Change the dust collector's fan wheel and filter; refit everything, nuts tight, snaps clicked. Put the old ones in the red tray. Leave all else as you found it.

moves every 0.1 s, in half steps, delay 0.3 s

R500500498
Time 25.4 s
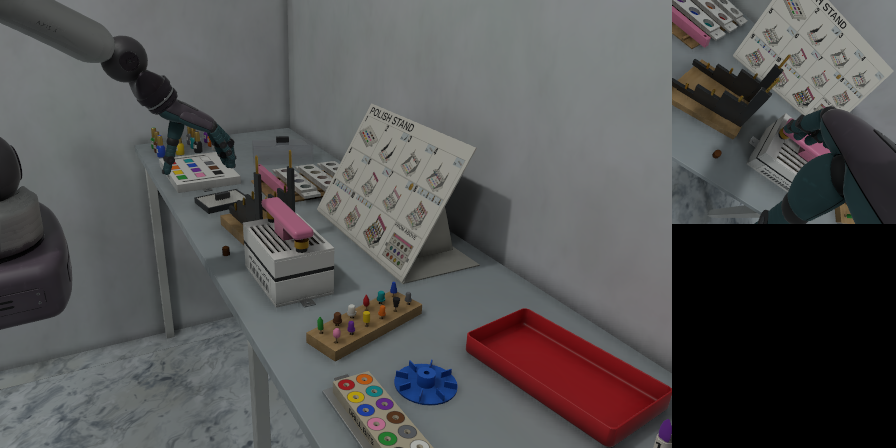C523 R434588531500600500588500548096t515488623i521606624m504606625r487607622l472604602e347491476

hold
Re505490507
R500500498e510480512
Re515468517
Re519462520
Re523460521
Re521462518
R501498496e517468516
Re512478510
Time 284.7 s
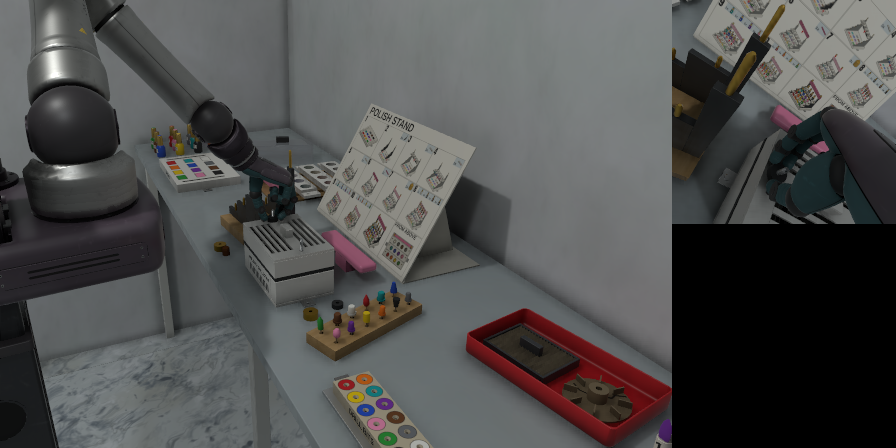C523 R469617539501600501590499543017t515529625i524559626m506562626r490541557l478541552e388499516

Ri500501500r500500502l501498505
Rt501500500r500500502l501498503
Rt501501500r500500502l501499503
Rt501502500r500500502
Rr500500502l500500501
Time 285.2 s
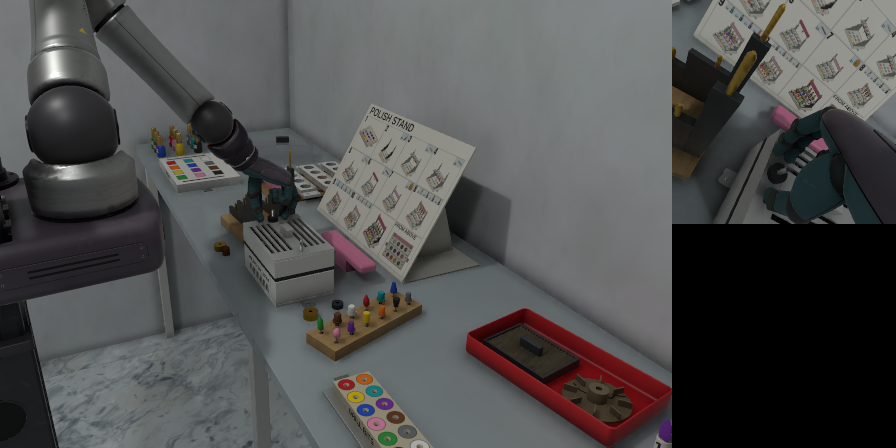C523 R469617539501600500590499543034t515520624i524570626m506570625r490540561l478541556e388499516

Rt500502500r500500502
Rr500500502
hold
Rt500501500
R500486498
R500466498
R503440493t500502500
R512418482500496500500
R528424459500492500500t500501500
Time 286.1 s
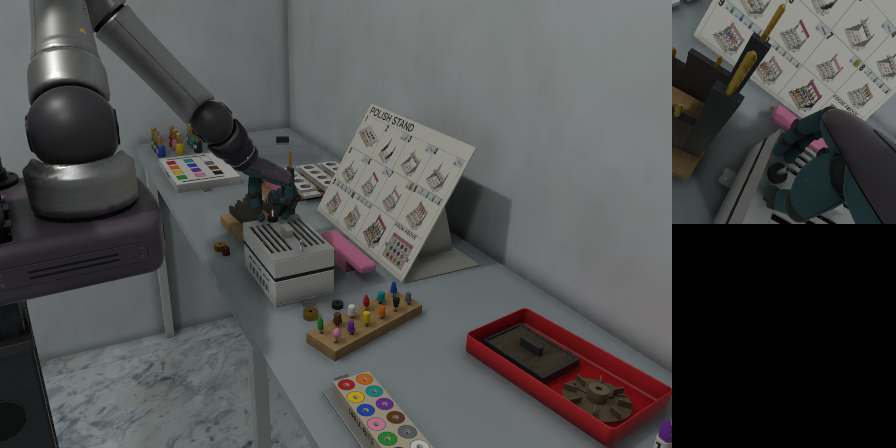C523 R469617539501600500590499543031t515523624i524569626m506570625r490541566l478539559e388499515

R552452431500484500500e546458470
R571484404500480500500e546502517
R580504393500476502500e558530548
R583510388500474502500
R583512386500474500500
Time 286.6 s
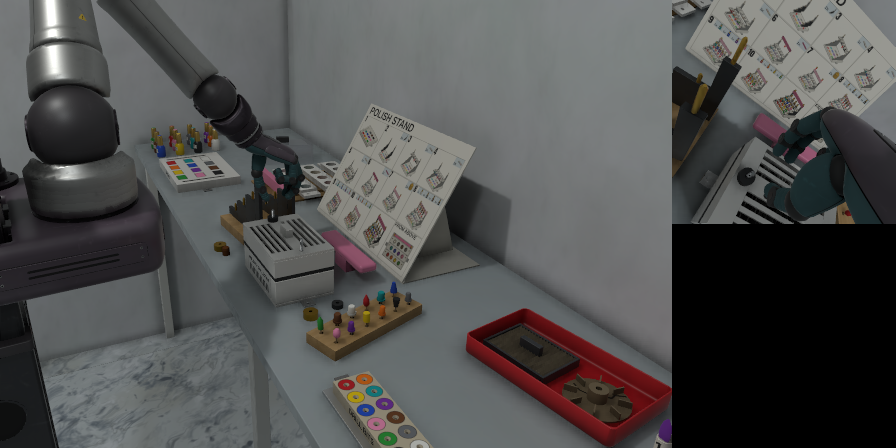C523 R473604534501600501589499546030t516525624i524569626m506570625r490541566l478539559e396484504

R581518387500474500500e625548548
R580528391500476500500e642560544
R572550402500478500500e649578541
R561578418500482500500e649600539
R542602439500486500500e631614537
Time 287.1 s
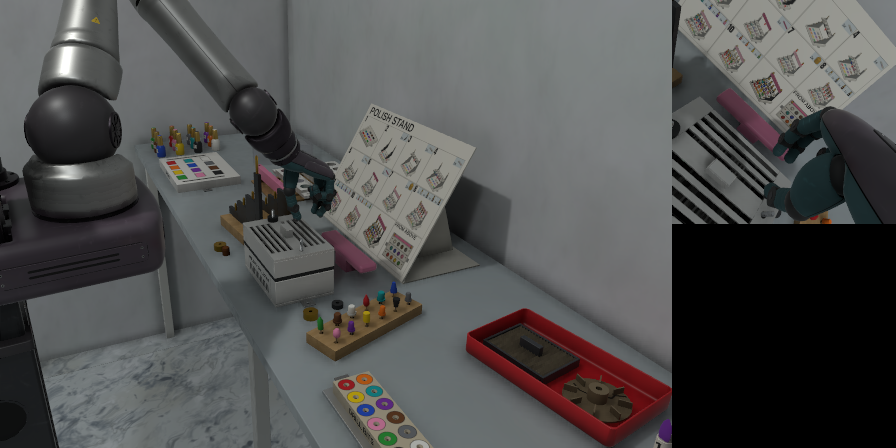C523 R490606512500600500579500561030t516525624i524569626m506570625r490541566l478539559e413491514

R526612460e606620533
R513606476e577608525
R504588489e550586518
R501560494e528558512
hold
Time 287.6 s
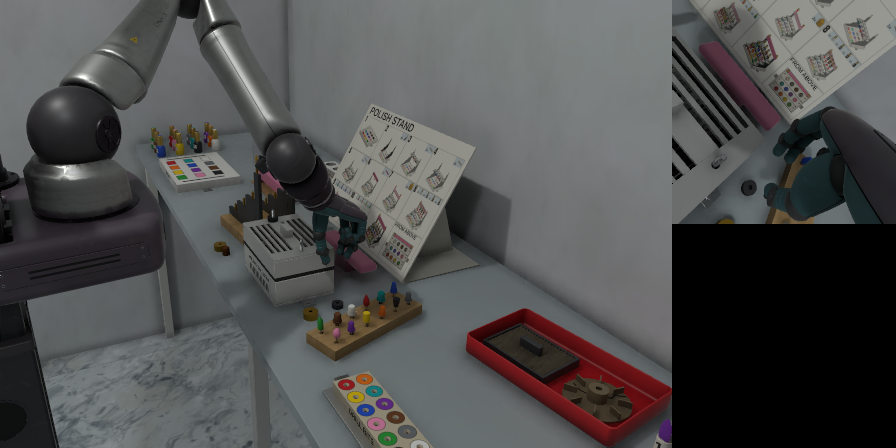C523 R501621497500600500571500571030t516525624i524569626m506570625r490541566l478539559e441510522

R498512498
R498502498
hold
hold
R500510498
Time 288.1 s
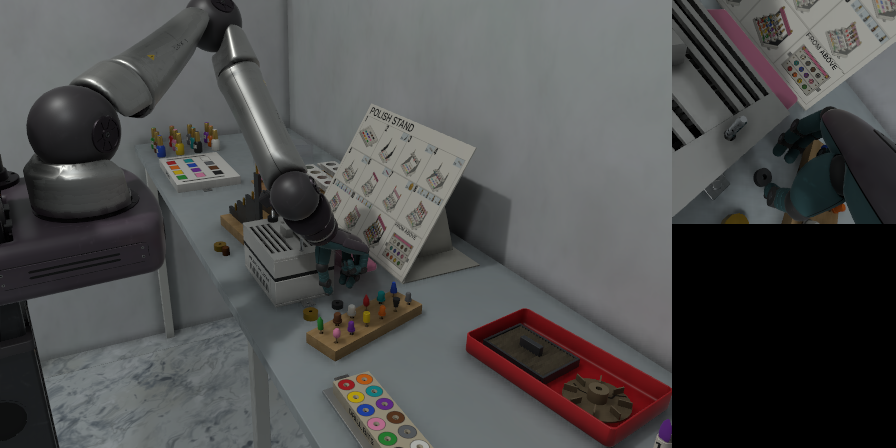C523 R502633495500600500571500571030t516525624i524569626m506570625r490541566l478539559e447522525

R500522498
R500532498
R498532498
R498530498
R498528498
R499520496
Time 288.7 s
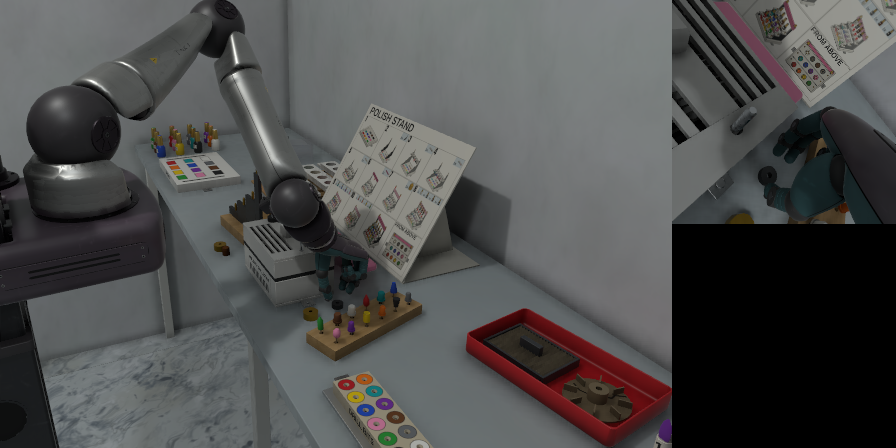C523 R502637495500600500571500571030t516525624i524569626m506570625r490541566l478539559e449524525

hold
hold
R500500498t499505500i500494500m500495500
hold
Ri500494500m500495500
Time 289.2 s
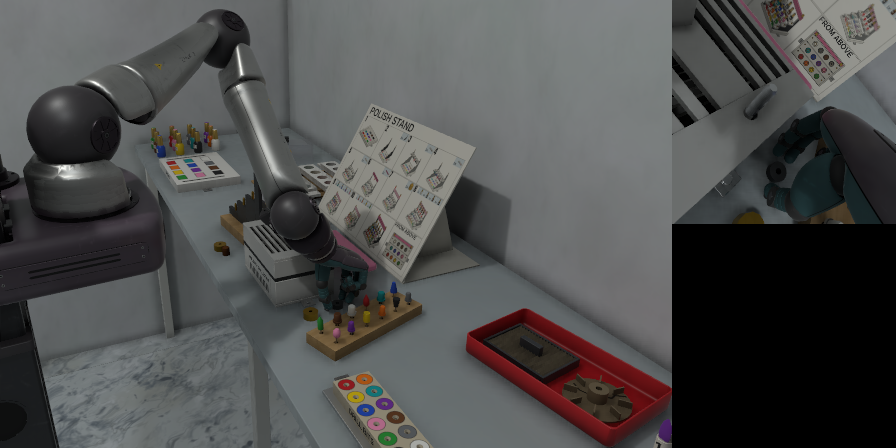C523 R502642495500600500571500571030t516525624i524569626m506570625r490541566l478539559e451529525

Rt500504500i500494500m500495500
Rt500504500i500494500m500495500
Rt500504500i500493500m500495500
Rt500501499i500497499m500499499
Rt501506498i499497498m500498498r500500499
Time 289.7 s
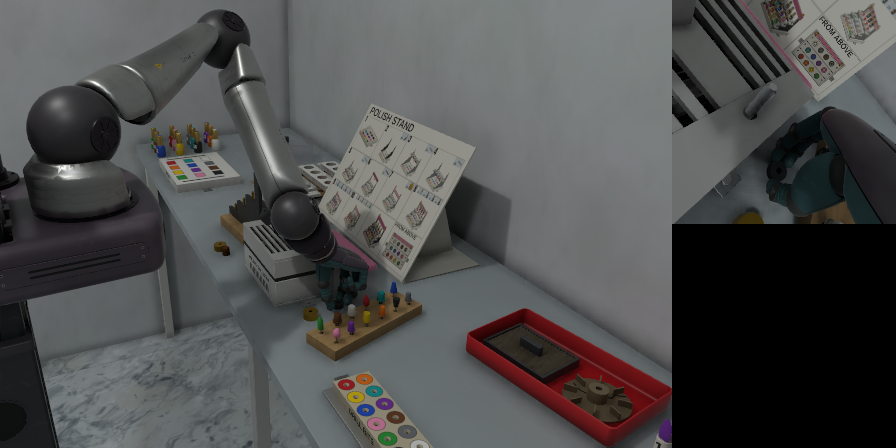C523 R502642495500600500571500571017t515530624i524561626m506563626r490541566l478539559e451529525

Rt502509497i499497498m500497498r500500497l501500497
hold
Rt501508498r500500497
Rr500500497l500500498
Ri499496499l500500498
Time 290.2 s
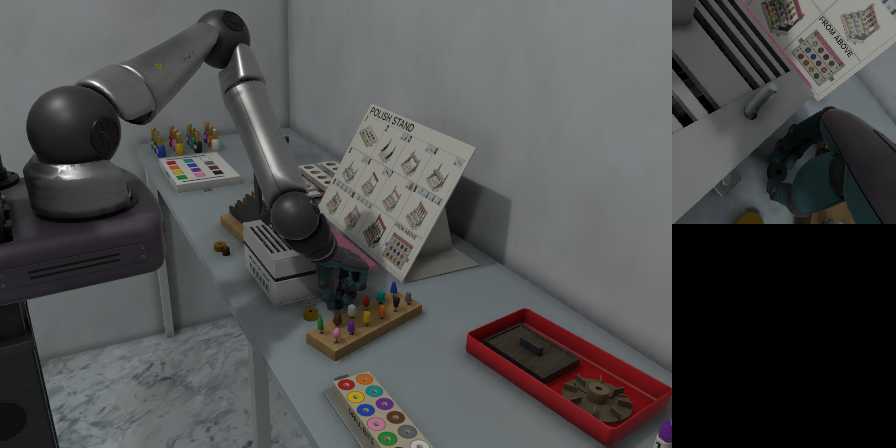C523 R502642495500600500571500571015t515531624i524559625m506561625r490541564l479539558e451529525

hold
Rr500501497l500501498
R498490498e494498501
R498472498e488482500
R498450498r500501499l500501498e483460495
R500432498e477440492
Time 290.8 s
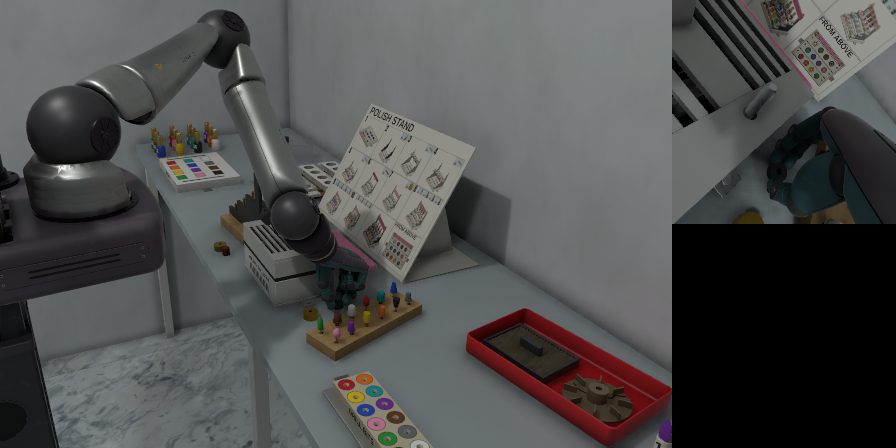C523 R502642495500600500571500571014t515531624i524559626m506561625r490541560l479540554e451529525

R498420500e472428485
R496414499e465422483
R489406502500504500500e449410480
R480396506500510500500e426396474
R466392516502520500500e397384466
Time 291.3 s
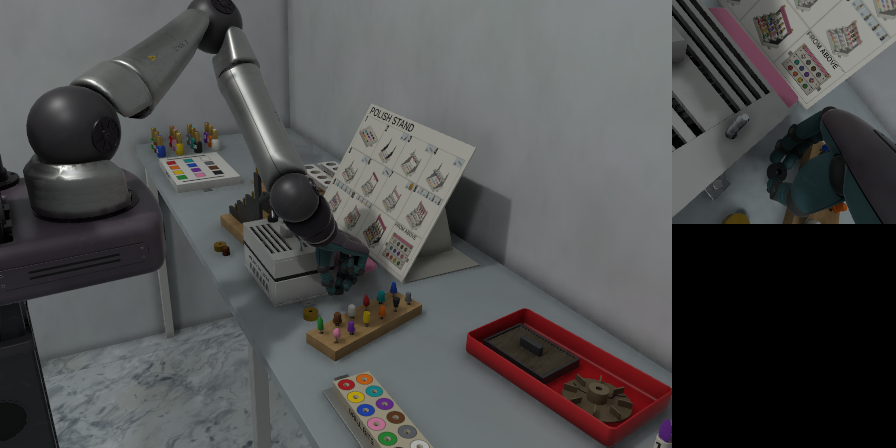C523 R502632495500600500571500571014t515531624i524559626m506561625r490542558l478541552e447521524

R448398525502532500500e368382456
R433418532500540500500e351396451
R424444536500544500500e349416451
R433476532500540500500e376454466
R451508521500528502500e421496497
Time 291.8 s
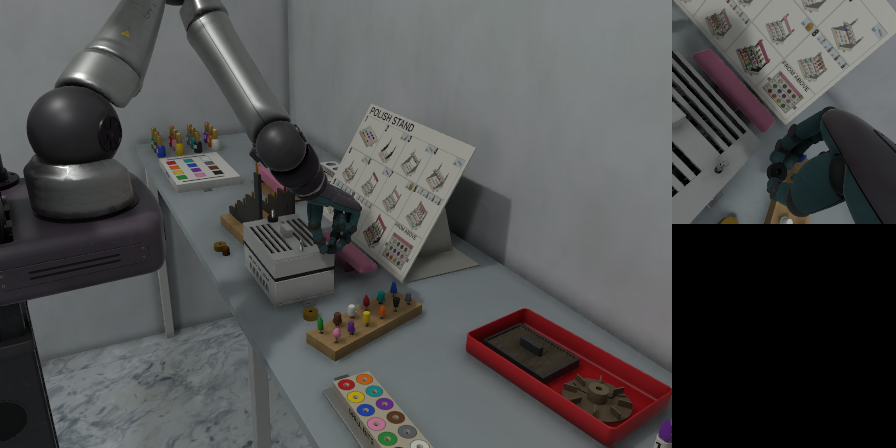C523 R498612498500600500577500564014t515531624i524559626m506561625r490542558l478541552e431500519

R474522509500516502500e460522517
R489520502e486522520
R496510499500502500500e496512509
hold
hold
